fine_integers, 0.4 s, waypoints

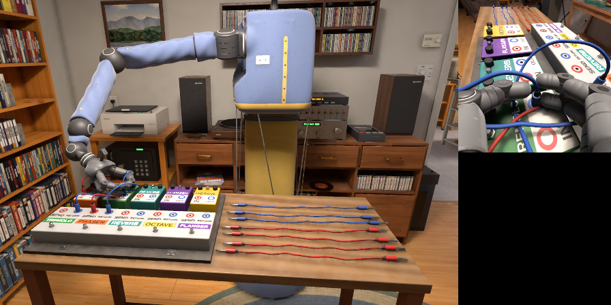R 684 -538 86, 26 86 -43, 96 -29 1, 9, tips 0 -16 157, 15 11 158, -15 19 160. Base. Camera 1541 -41 537, -94 -13 -33, -13 99 -1
68398,-53818,8608,-17836,-13412,-11349,899,0,-1644,15717,1517,1092,15794,-1517,1918,15969,0,0,0

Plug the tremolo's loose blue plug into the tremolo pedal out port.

67660,-55834,10974,-17699,-13551,-11475,2861,0,-2744,15917,1517,2277,16032,-1517,2318,15969,8,0,2
